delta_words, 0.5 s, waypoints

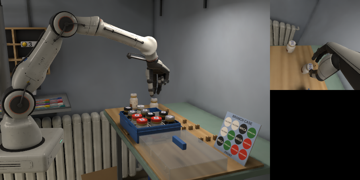R 102 308 1395, 0 100 0, 44 0 90, 43, tips 21 34 177, 34 99 178, 9 99 178, -14 57 94, -30 56 84. Base. Camera 446, 0 21 98, 100 1 0

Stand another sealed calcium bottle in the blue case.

R right 1 down 42 near 2 close 1t500500500i500500500m500500500r500500500l500500499 B500500500
